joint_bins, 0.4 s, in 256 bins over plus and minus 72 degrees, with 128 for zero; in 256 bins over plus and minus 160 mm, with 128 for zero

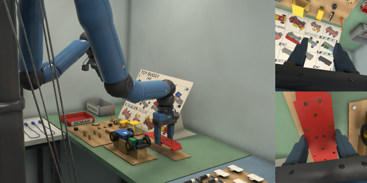R joints -19 19 65 0 -84 -71, 518 -61 50, 0 0 -100, -100 0 0, 57. L joints 12 -11 133 2 -93 -3, 441 282 257, 50 7 -87, -14 99 0, 56. Torso joints 796. Base. Camera -414 -1189 595, 56 80 -23, 82 -57 2

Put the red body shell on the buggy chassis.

120 114 169 128 101 137 129 128 128 128 128 128 128 151 128 128 128 128
